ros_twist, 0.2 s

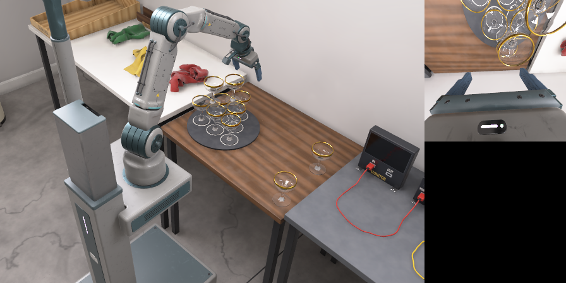R 641 22 276, 36 -1 -93, 1 100 0, 110. Base. Camera -602 -916 1220, 56 51 -65, 69 -73 3

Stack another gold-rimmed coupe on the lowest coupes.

twist: {linear: {x: 0.011, y: -0.229, z: -0.041}, angular: {x: 0.00, y: 0.20, z: 0.07}}
gripper: {position: 0.110}
cmd_vel: {linear: {x: 0.000, y: 0.000}, angular: {z: 0.00}}
